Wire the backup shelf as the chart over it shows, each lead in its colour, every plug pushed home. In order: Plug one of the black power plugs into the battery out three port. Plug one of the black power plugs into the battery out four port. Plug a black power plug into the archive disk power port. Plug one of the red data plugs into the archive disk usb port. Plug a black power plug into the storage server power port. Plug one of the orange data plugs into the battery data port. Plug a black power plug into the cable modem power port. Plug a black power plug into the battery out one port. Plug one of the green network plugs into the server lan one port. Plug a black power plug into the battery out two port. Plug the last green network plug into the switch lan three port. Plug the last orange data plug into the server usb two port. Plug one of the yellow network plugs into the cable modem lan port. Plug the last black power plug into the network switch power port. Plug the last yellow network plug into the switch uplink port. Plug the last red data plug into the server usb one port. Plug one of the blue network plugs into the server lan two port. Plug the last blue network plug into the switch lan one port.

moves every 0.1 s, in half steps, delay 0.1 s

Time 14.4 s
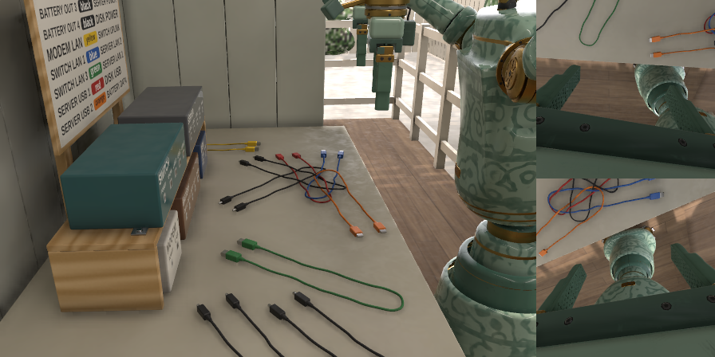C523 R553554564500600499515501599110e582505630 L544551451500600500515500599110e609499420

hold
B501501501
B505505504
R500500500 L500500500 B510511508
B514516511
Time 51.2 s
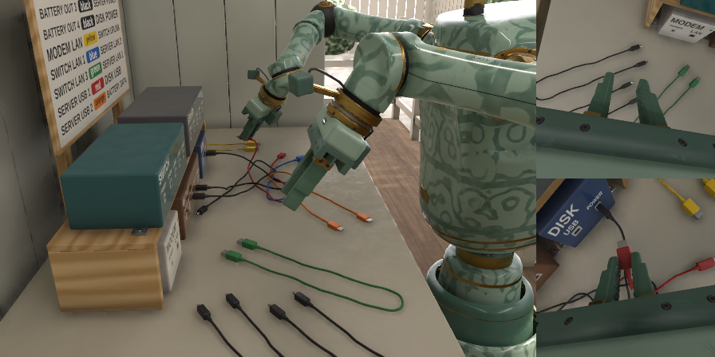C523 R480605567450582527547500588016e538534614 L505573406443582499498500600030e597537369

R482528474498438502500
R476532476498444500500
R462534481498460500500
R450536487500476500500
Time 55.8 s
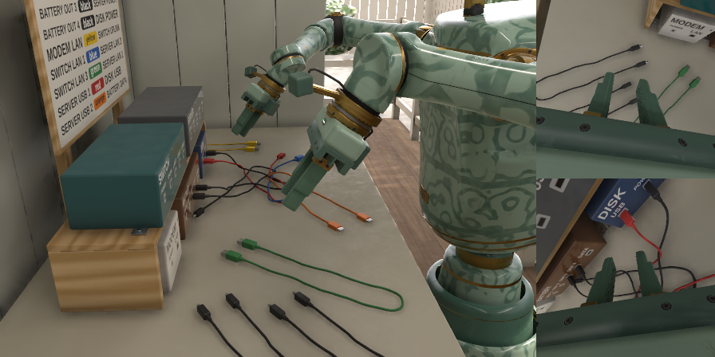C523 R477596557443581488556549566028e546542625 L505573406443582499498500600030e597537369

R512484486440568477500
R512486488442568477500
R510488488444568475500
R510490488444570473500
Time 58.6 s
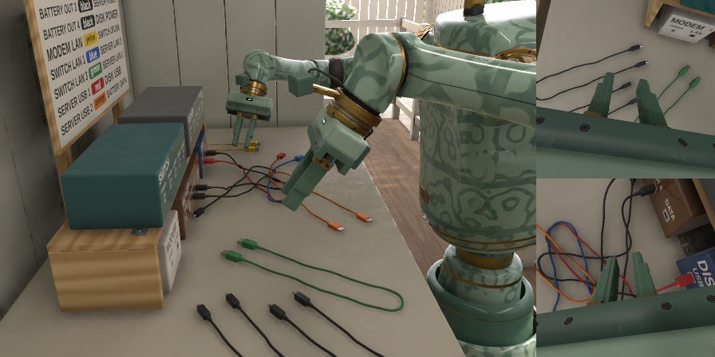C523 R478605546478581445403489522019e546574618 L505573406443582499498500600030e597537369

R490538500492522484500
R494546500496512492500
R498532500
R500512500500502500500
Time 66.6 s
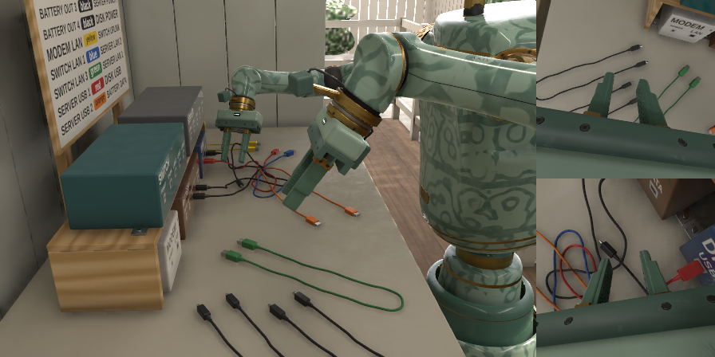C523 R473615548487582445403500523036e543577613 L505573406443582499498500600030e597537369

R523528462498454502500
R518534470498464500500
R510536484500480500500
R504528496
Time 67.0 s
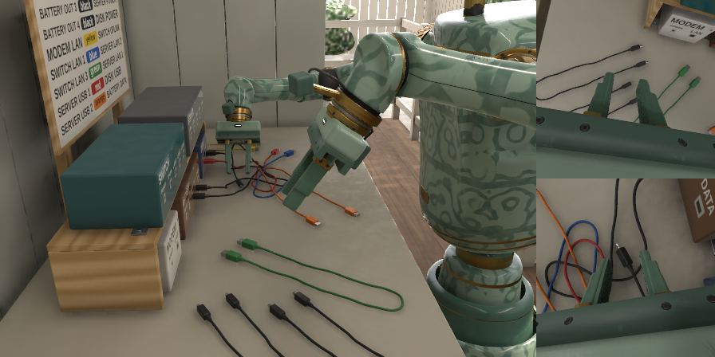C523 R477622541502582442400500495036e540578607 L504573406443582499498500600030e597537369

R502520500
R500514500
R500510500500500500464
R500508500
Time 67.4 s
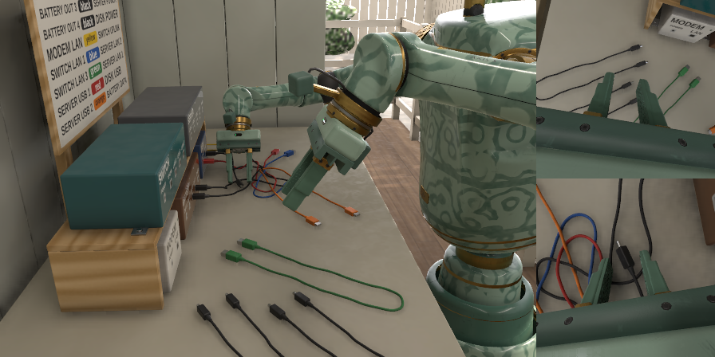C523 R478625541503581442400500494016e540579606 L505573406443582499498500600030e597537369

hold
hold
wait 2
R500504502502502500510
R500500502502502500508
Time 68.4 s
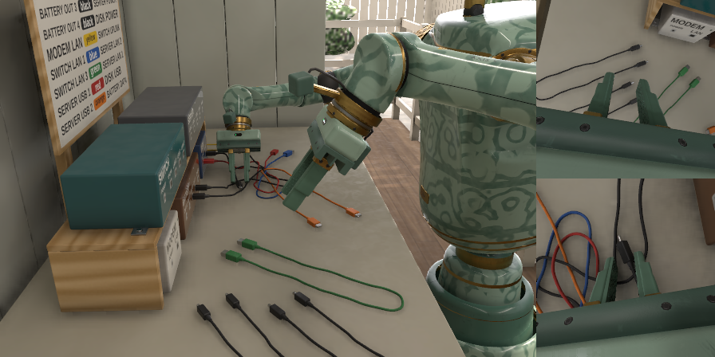C523 R478625541503582442400500495023e540579607 L505573406443582499498500600030e598537369

hold
R502504502
hold
hold
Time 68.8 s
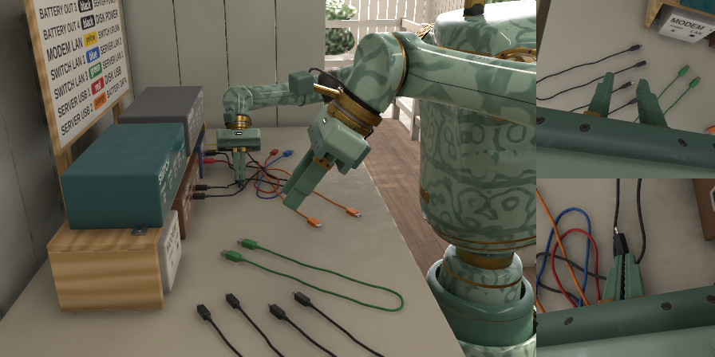C523 R478625542503582442400500495002e540579607 L505573406443582499498500600030e597537369

R498500500
R496496502
R494496502
R492498502500500500522
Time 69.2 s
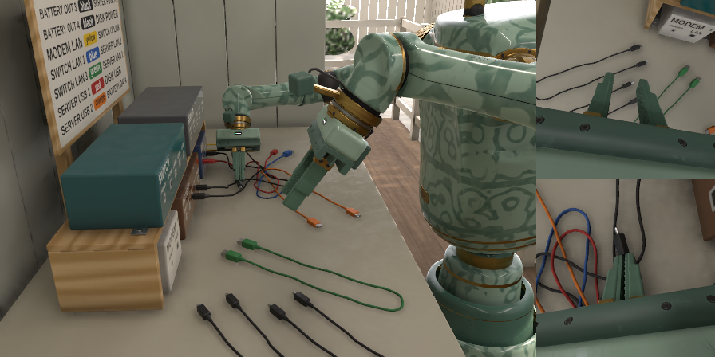C523 R477624542503582442400500495002e540579607 L505573406443582499498500600030e597537369

R494500500
hold
hold
hold
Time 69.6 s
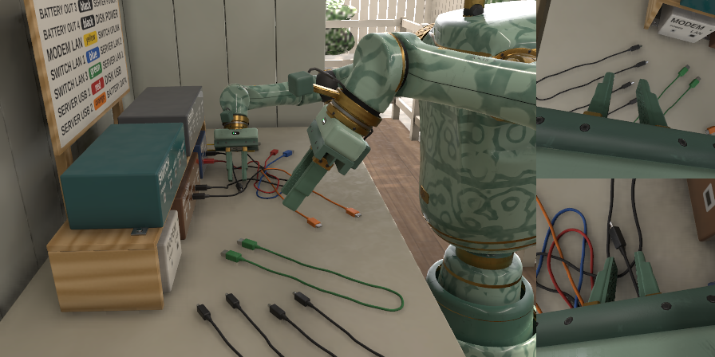C523 R476625542503582442400500495024e539578606 L504573406443582499498500600030e597537369

R500498500
hold
hold
hold
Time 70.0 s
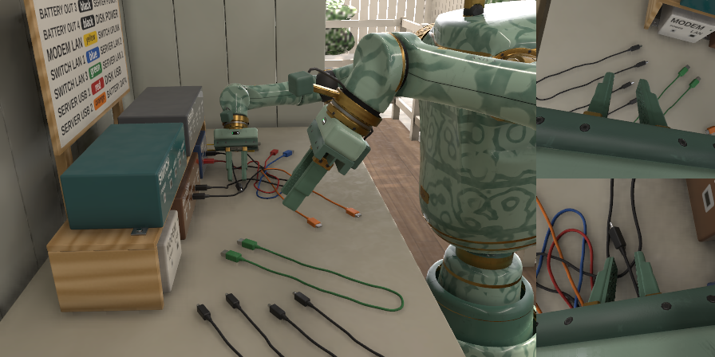C523 R476624542503582442400500495024e539578606 L505573406443582499498500600030e597537369

R504486486500494500497
R506478472502488500500
R507490464502486500500
R507508468500488500500
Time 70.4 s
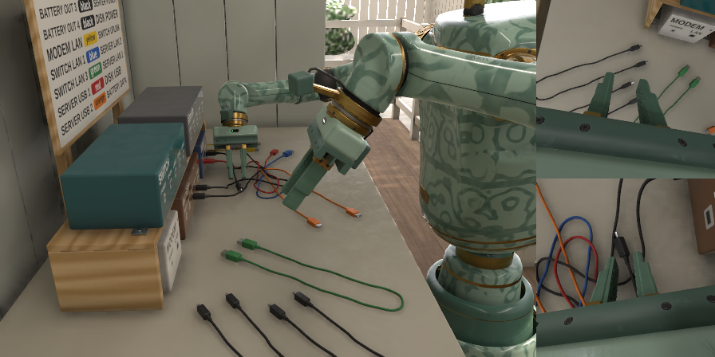C523 R477622538507582443401500488021e537577603 L505573406443582499498500600030e598537369

R504514480500492500500
R502512494
R502510500
R502510500
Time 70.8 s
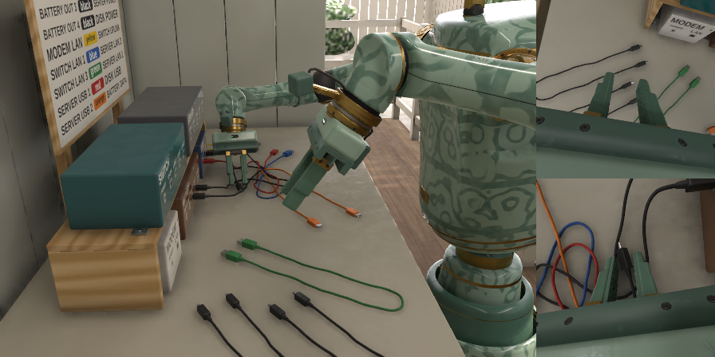C523 R477625535509582444401500485021e536578601 L505573406443582499498500600030e597537369

hold
hold
R500502500500500500479
hold
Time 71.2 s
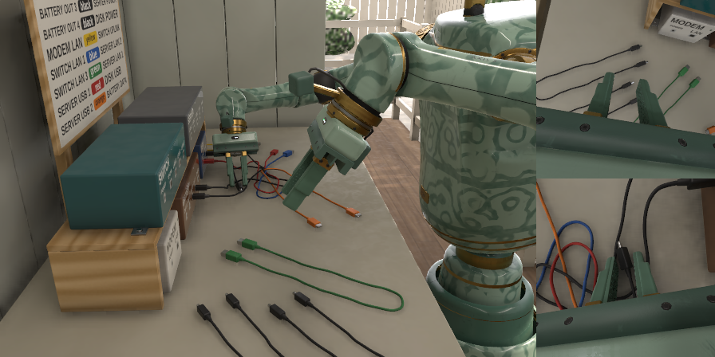C523 R477625535509582443401500485016e536578601 L505573406443582499498500600030e597537369

hold
hold
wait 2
R500478500
R504452502500496502500
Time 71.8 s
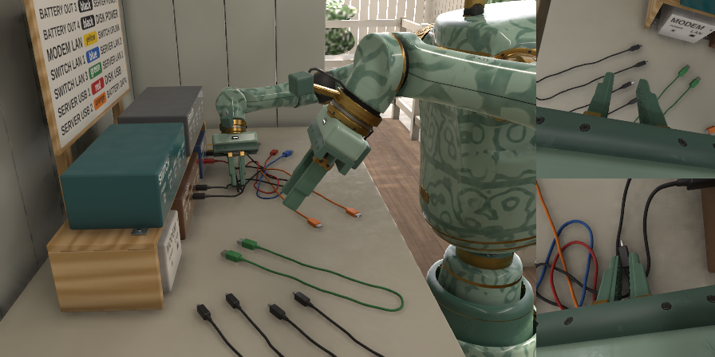C523 R477624535509582443401500485011e536577601 L505573406443582499498500600030e597537369

R518426506500482502500
R534420513500464500500
R544428519502448498500
R552440521502438498500
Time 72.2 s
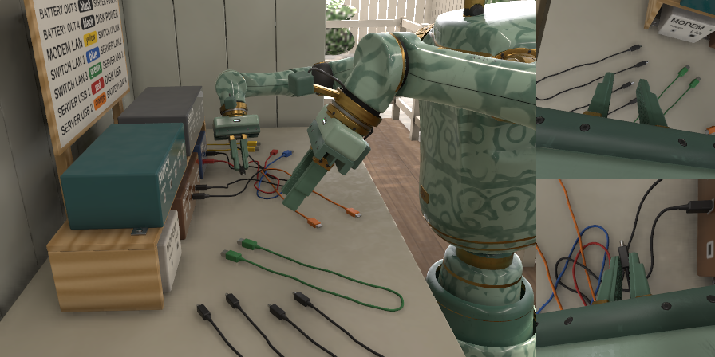C523 R481610537517582446405499468011e533568604 L505573406443582499498500600030e598537369

R554448523500436498500
R554448527500436498500
R552448529500436498500
R550450527502434498500
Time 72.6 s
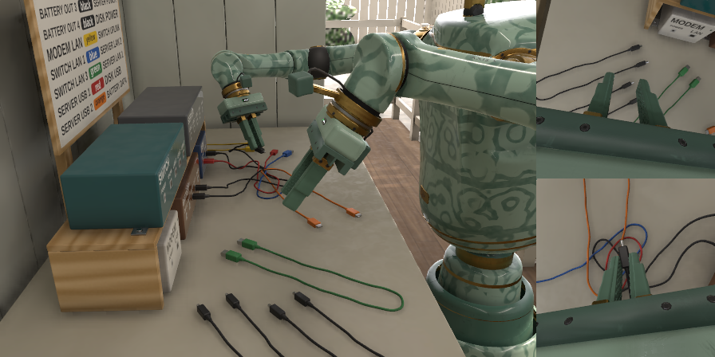C523 R492599542540582459429499430011e531556603 L505573406443582499498500600030e597537369

R546456527502434500500
R540458527500434500500
R532462529500434498500
R524466528502436498500
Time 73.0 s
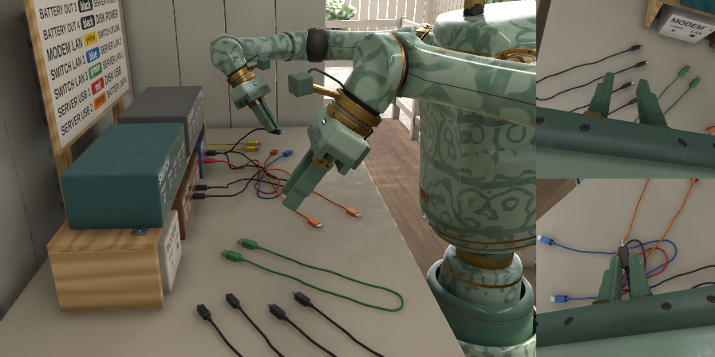C523 R501590547554582481469499405011e529544600 L505573406443582499498500600030e597537369

R518472526502436500500
R512476526502434500500
R506482526500434498500
R498486528500436498500
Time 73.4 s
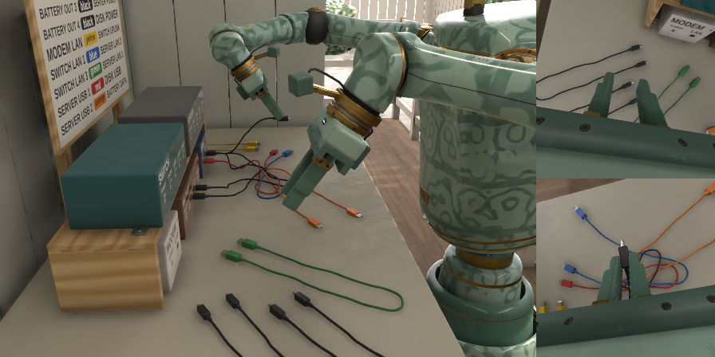C523 R504584554556582512521499402011e528531594 L505573406443582499498500600030e597537369

R492490528500436500500
R486492526500436502500
R482496524500436502500
R478498522500436500500
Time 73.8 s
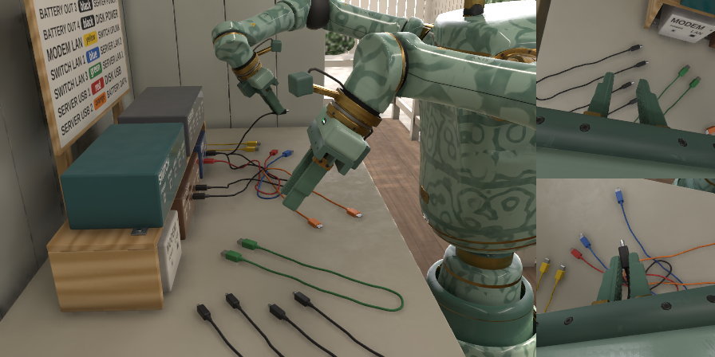C523 R501583559546582533558499419011e528522588 L505573406443582499498500600030e597537369

R474500524500436500500e502482488
R474500522500438500500e504488498
R474502522500438500500
R474502520500436502500
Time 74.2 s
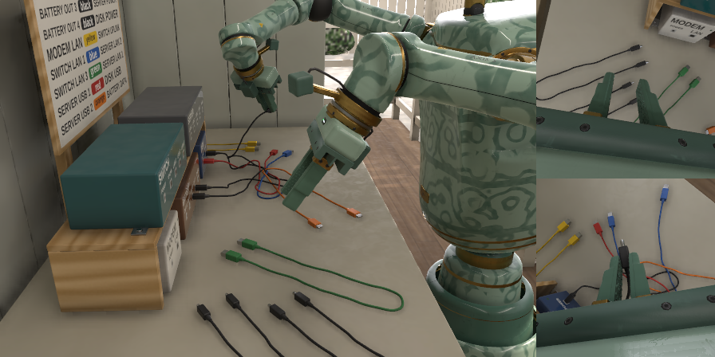C523 R496583563527582550589499454011e529519587 L505573406443582499498500600030e597537369

R474500518500436502500
R474498518500438500500
R472498518500438500500
R474500516500436500500
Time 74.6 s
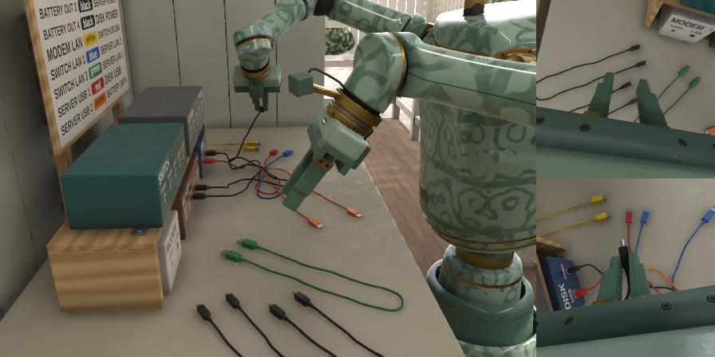C523 R490583567502582557600499498011e532516591 L505573406443582499498500600030e597537369

R474500516500436502500
R474500514500438502500
R474500512500438500500
R474500512500436500500
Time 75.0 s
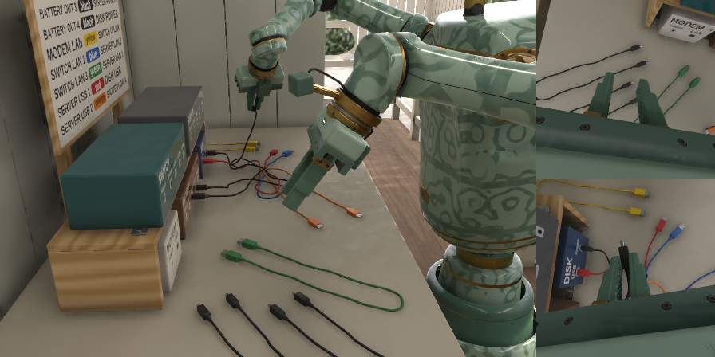C523 R484583571475582552590500544011e537515600 L505573406443582499498500600030e597537369

R474500510498436500500
R476498510498438500500
R476498510500438500500e533522563
R476500508500438502500
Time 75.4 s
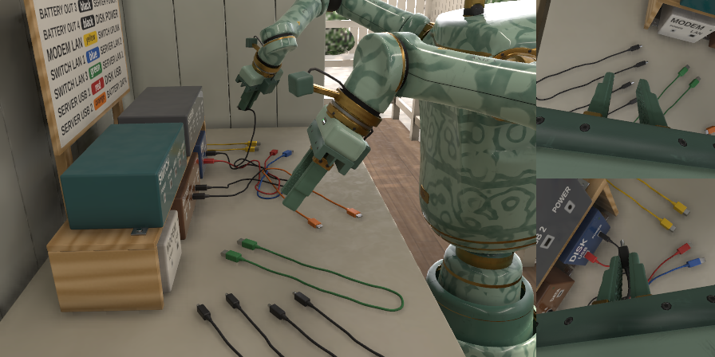C523 R479583573455582535561499580011e543517612 L505573406443582499498500600030e597537369

R478500508500436502500
R478500508500438500500
R474502508500442500500
R466508505500448500500
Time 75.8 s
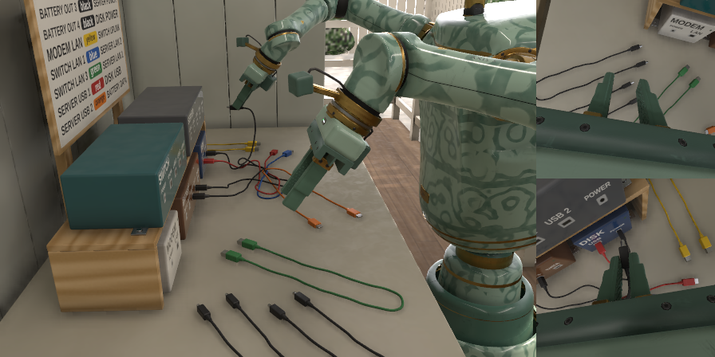C523 R473584575444582509514499599011e550523623 L505573406443582499498500600030e598537369

R462512503498466500500
R462514501
R476510500
R492504500
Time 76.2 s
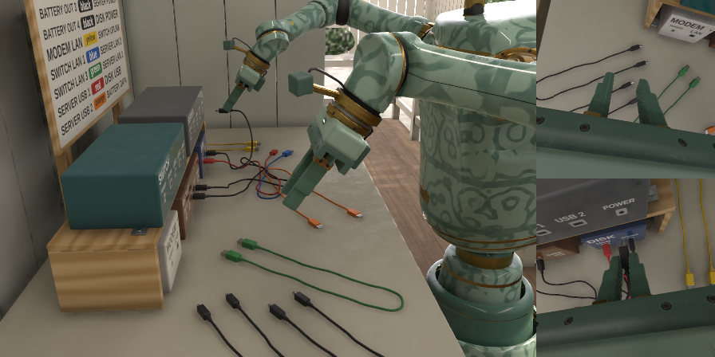C523 R465587575443582500499500600011e549527623 L504573406443582499498500600030e598537369

R500498500
hold
hold
hold
hold
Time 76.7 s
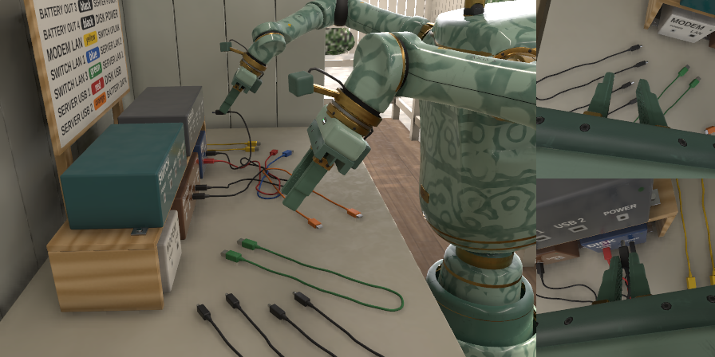C523 R465587575443582500499500600011e549527623 L505573406443582499498500600030e598537369

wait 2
R488494506
R476492510
R472492510500498500500
R476496506
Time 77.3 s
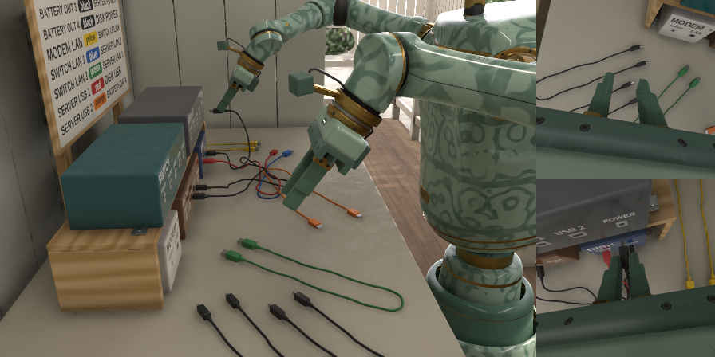C523 R462586576443582500499500600011e547527622 L505573406443582499498500600030e598537369

R482498502
R484498500
R484498500
R482500500
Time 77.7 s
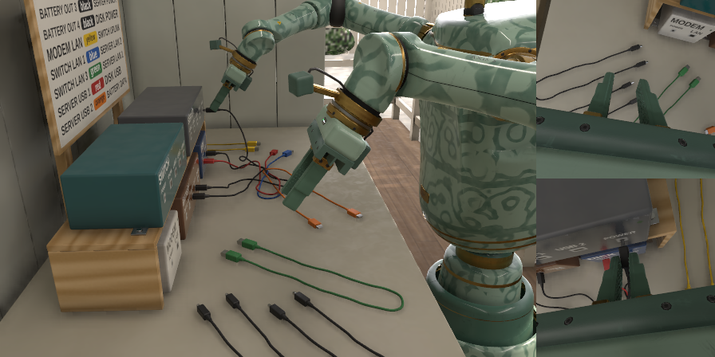C523 R458585577443582499498500600011e545527620 L505573406443582499498500600030e597537370

R484502500
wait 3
R490502500
hold
R492504500
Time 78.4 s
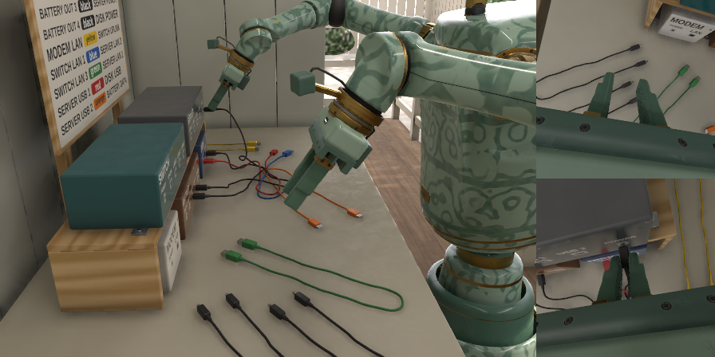C523 R458585577444583500499500600011e545527620 L505573406443582499498500600030e597537369

R492502498
R492500498
R494500498500500502500
R494500500
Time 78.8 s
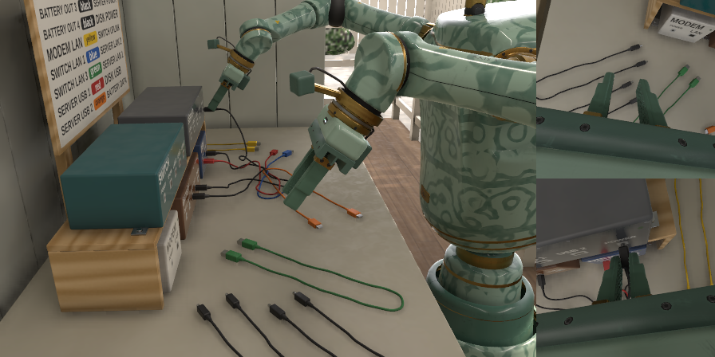C523 R458585577444583500499500600011e545527620 L505573406443582499498500600030e597537369

R494500502
hold
R494500502
R494502502
hold
R494504502
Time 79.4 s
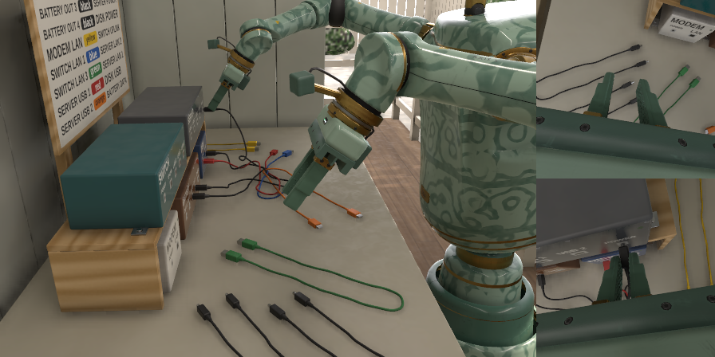C523 R458585577443582499499500600011e545527620 L505573406443582499498500600030e598537369

R496504500
hold
R494504498
R494502498
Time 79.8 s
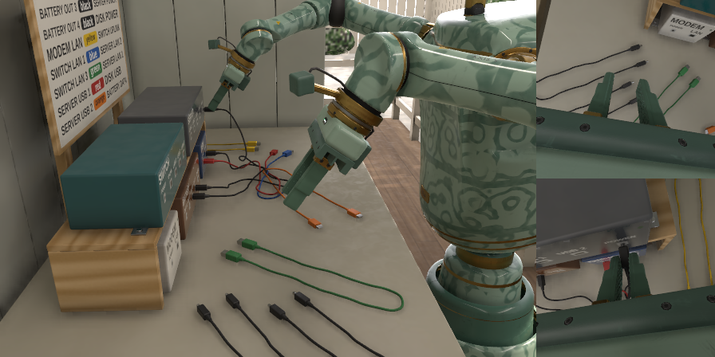C523 R458585577443582500499500600011e545527620 L505573406443582499498500600030e597537369

R496502498
R496500496
hold
R496498496
R494496496
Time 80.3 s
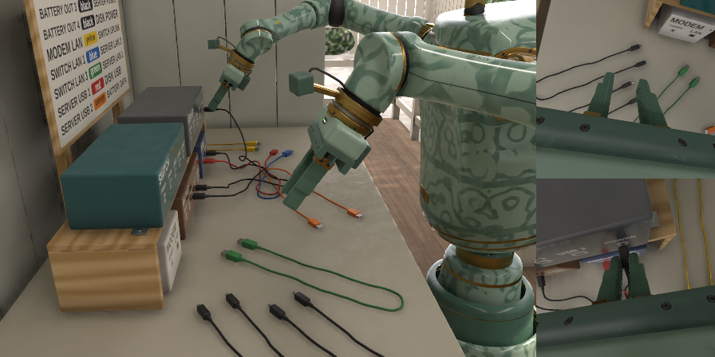C523 R458585577443582500500499600011e545527620 L505573406443582499498500600030e597537370

R496494498
hold
R494494498
R494492500
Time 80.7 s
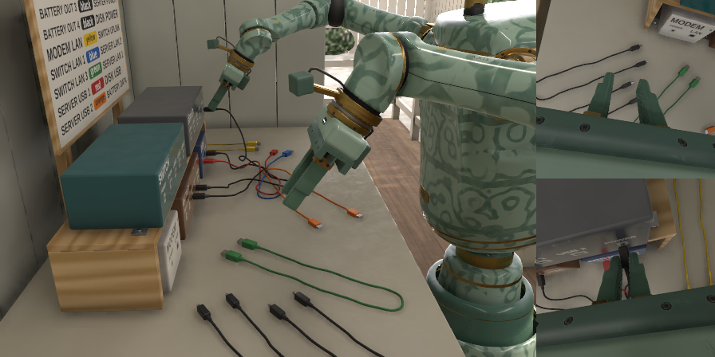C523 R458585577444583500499499600011e545527620 L505573406443582499498500600030e598537369

R494492502
R496492504
R494494504
R494494504
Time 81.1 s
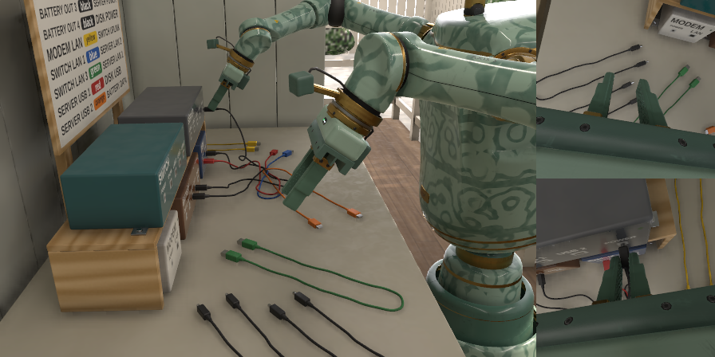C523 R458585577444583499498500600011e545527620 L505573406443582499498500600030e598537369

R494494506
R494496508
R494498506
R494500506
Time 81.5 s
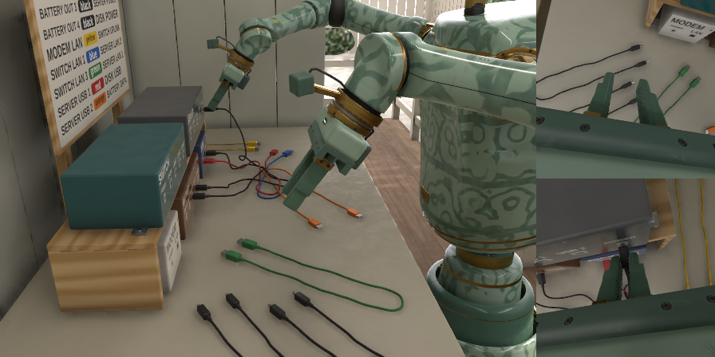C523 R458585577444583499498500600011e545527620 L505573406443582499498500600030e598537369

R494502508
R494502506
R494504504
R494506504
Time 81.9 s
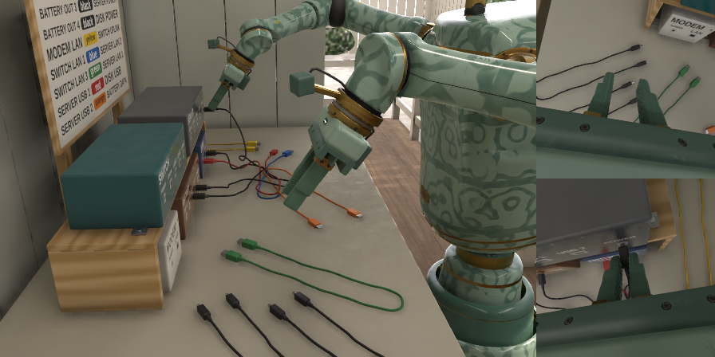C523 R458585577443582499498500600011e546527620 L505573406443582499498500600030e598537369

R494508504
R496508502
R496508500
R494508498
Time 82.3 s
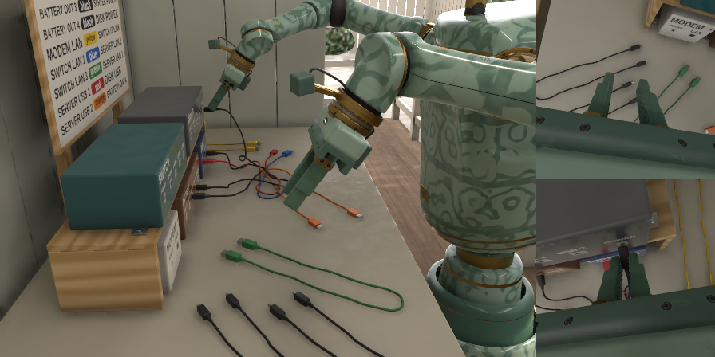C523 R458585577442582500499500600011e545527620 L505573406443582499498500600030e597537370

R494508496
R496508496
R496506494
R496504492
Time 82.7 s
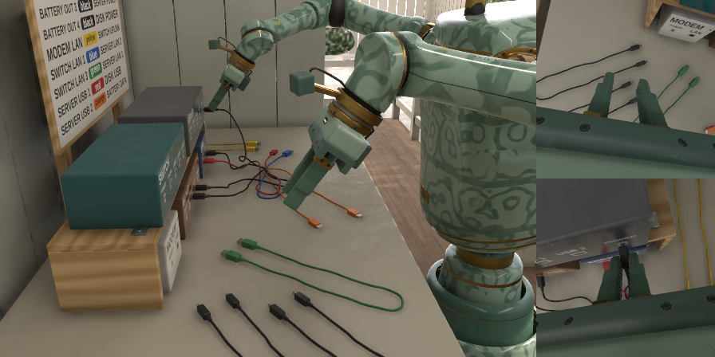C523 R458585577442582500500499600011e545527620 L505573406443582499498500600030e597537370

R496502492
R496500490
hold
R496496490
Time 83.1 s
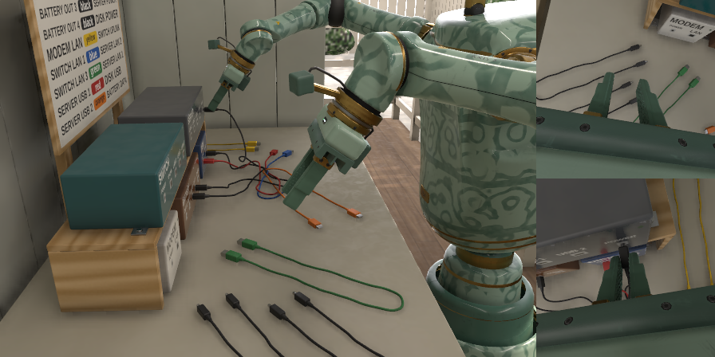C523 R458585577443582501501499600011e545527619 L505573406443582499498500600030e597537370

R494494490
R496492490
hold
R494494494502496504500
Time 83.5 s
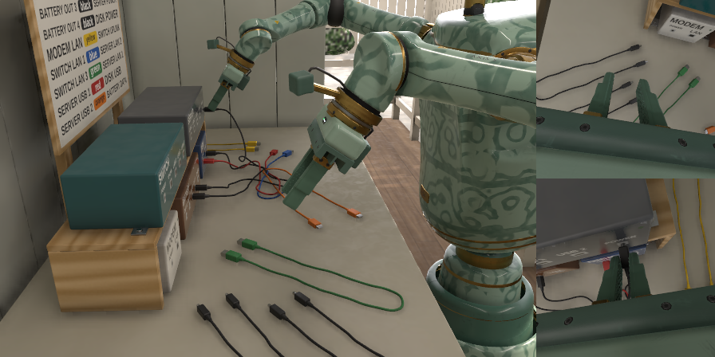C523 R458585577444583501501499600011e545526619 L505573406443582499498500600030e597537370

R494496496504496504500
R496496498504496504500
R496496498504496504500
R494496498504498504500
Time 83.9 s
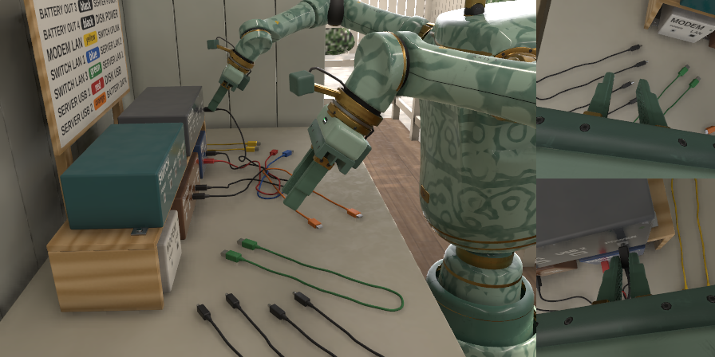C523 R458585577444583503499496600011e544526619 L505573406443582499498500600030e598537369

R494494500
R494492500
R494490502500498502500
R494488504
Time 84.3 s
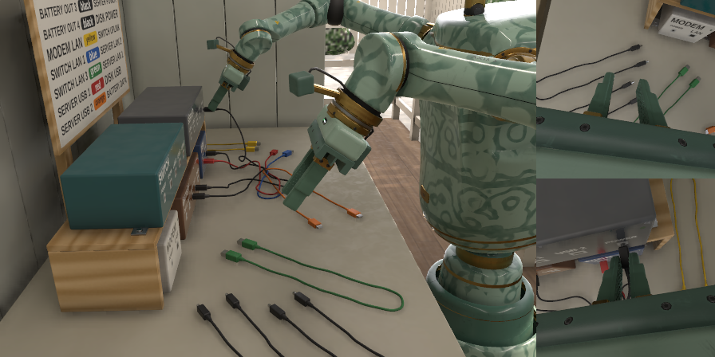C523 R458585577445583504498495600011e544526618 L505573406443582499498500600030e598537369

R496490504
R494494502
R494496500498502506500
R494498500
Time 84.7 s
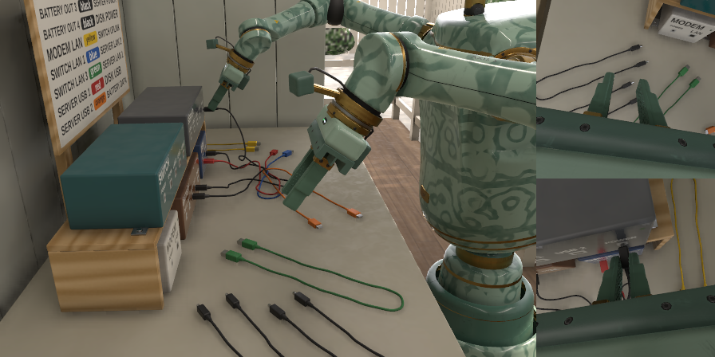C523 R458585577444583503499495600011e544526619 L505573406443582499498500600030e598537369

R494498500498500504500
hold
R496496504
R494494506
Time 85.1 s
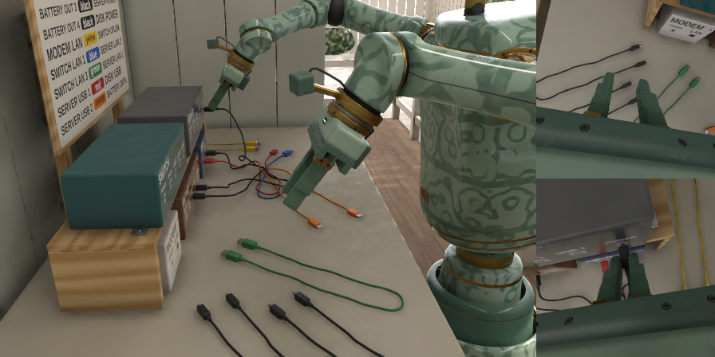C523 R458585577444583502498496600011e545526619 L505573406443582499498500600030e598537369

R494494508
R494496510
R494496512
hold
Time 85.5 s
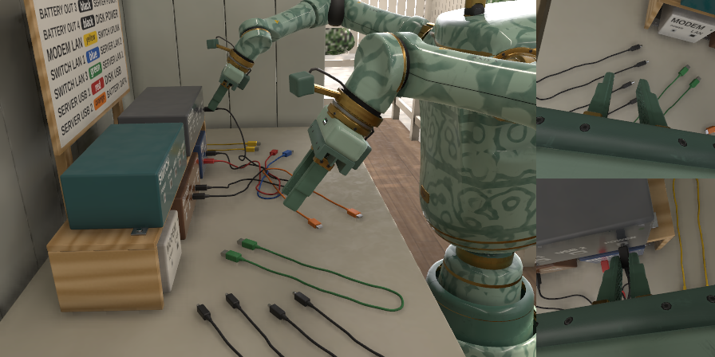C523 R458585577444583501497497600011e545526620 L505573406443582499498500600030e598537369

R494496514
R494498516
R494500514500504504500
R494502510498504504500
